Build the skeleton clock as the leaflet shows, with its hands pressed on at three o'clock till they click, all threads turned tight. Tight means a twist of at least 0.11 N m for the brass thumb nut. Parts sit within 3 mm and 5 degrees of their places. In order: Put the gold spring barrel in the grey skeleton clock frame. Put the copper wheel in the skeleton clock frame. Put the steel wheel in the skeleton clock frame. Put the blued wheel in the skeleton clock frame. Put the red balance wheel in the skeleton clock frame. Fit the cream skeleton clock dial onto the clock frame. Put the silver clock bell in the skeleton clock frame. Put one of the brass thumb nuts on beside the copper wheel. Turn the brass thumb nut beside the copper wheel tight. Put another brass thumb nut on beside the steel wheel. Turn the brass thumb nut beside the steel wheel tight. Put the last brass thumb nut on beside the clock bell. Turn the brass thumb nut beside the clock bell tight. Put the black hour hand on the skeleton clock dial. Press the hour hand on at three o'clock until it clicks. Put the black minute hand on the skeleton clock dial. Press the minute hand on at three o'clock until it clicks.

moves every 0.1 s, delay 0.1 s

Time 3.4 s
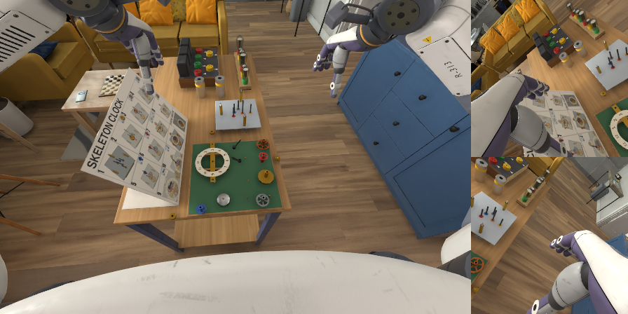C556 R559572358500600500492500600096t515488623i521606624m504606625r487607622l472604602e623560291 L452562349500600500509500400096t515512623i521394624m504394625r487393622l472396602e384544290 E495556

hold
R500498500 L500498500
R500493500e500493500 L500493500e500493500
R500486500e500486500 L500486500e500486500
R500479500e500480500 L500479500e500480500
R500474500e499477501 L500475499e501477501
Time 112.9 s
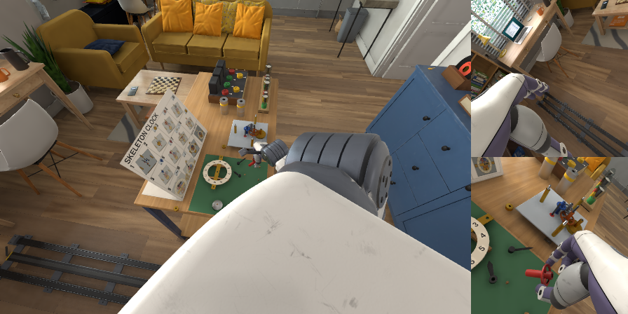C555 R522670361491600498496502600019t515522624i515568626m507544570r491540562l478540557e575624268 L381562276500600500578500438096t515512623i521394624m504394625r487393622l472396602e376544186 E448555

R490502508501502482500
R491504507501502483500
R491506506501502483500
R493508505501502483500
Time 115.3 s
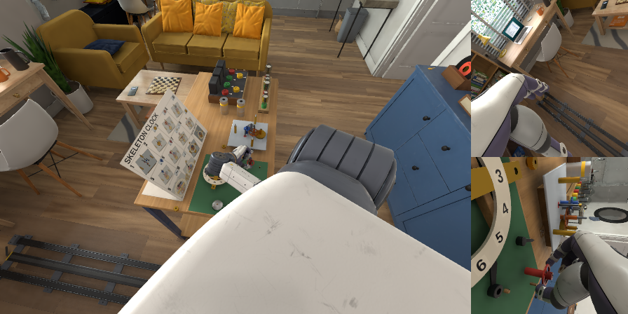C555 R517680366572570499503498600019t515522624i515568626m507544570r491540562l478540557e544635289 L381562276500600500578500438096t515512623i521394624m504394625r487393622l472396602e376544186 E448555

R500501500
R499502500
R499503500
R500503500
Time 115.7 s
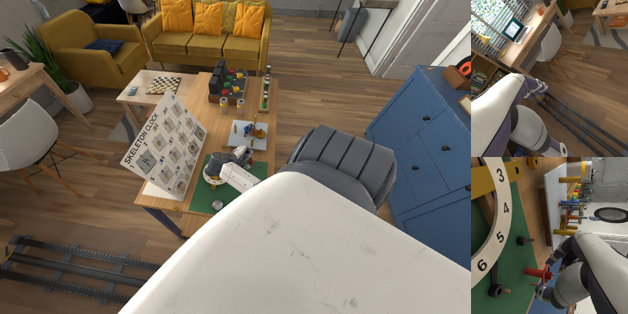C555 R517681366572569499503498600019t515522624i515568626m507544570r491540562l478540557e544635289 L381562276500600500578500438096t515512623i521394624m504394625r487393622l472396602e376544186 E448555

hold
hold
hold
Rt500502500i500498500
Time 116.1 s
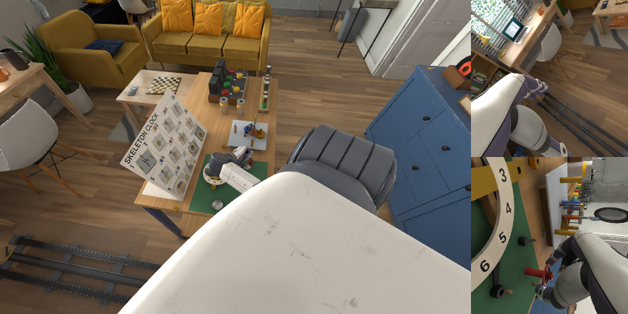C555 R517681366572570499503498600019t515522624i515568626m507544570r491540562l478540557e544635289 L381562276500600500578500438096t515512623i521394624m504394625r487393622l472396602e376544186 E448555

Rt500499500i500499500
Rt500498500i500502500
Rt500496500i500504500
Rt500491500i500512499m500500501r500500501l500500501
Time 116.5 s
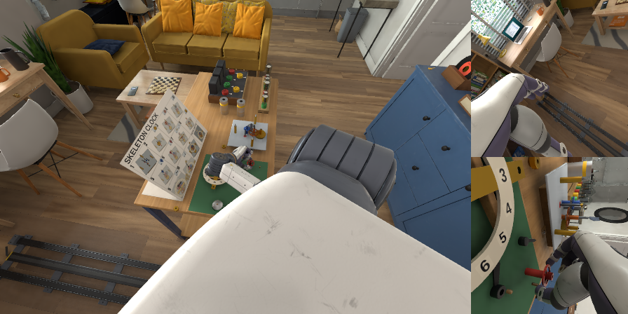C555 R517681366572570499503498600022t515520624i515570626m507544570r491540562l478540557e544635289 L381562276500600500578500438096t515512623i521394624m504394625r487393622l472396602e376544186 E448555

Rt500493500i500510499m500500502r500500502
Rt500497500i500506500m500500503l500499502
Ri500501500m500500503r500500502l500500501
Rt500501500r500500502l500500501
Rl501500501
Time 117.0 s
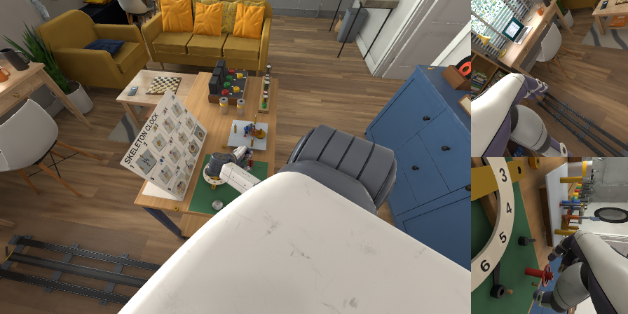C555 R517681366572570499503498600033t515514624i515580625m507543573r491540565l478540558e544635289 L381562276500600500578500438096t515512623i521394624m504394625r487393622l472396602e376544186 E448555

R500499500
hold
R500493500
R500482500e505498503
R501478500499500504500
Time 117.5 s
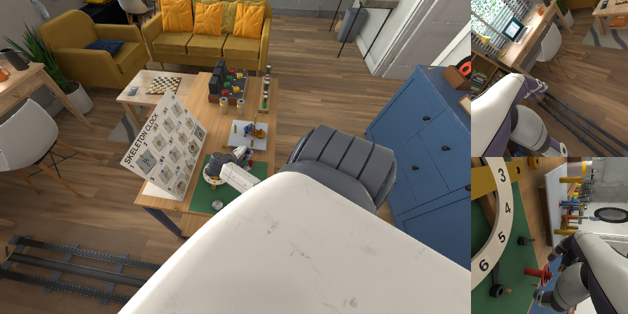C555 R517680366572570499503498600033t515514624i515579625m507543574r491540566l479539559e544635289 L381562276500600500578500438096t515512623i521394624m504394625r487393622l472396602e376544186 E448555

R501485500498498510500
R502492499497497514500
R503494500497496516500
R503494500498497516500
